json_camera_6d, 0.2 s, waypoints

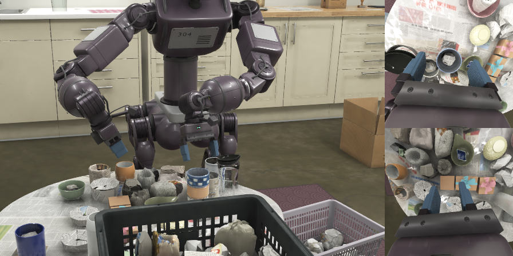R -235 68 1528, 42 79 45, 41 28 -87, 41. L 27 88 1550, 17 98 -11, -92 12 -37, 90. Camera 769, 1 -95 -31
{"right": {"position": [-0.235, 0.068, 1.528], "rotation": [0.809, -0.548, 0.210, 0.414, 0.278, -0.867], "gripper": 0.041}, "left": {"position": [0.027, 0.088, 1.550], "rotation": [0.353, -0.161, -0.922, -0.920, 0.121, -0.374], "gripper": 0.090}}

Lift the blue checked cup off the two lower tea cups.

{"right": {"position": [-0.234, 0.068, 1.528], "rotation": [0.808, -0.552, 0.206, 0.414, 0.284, -0.865], "gripper": 0.041}, "left": {"position": [0.025, 0.093, 1.549], "rotation": [0.356, -0.158, -0.921, -0.919, 0.119, -0.376], "gripper": 0.090}}
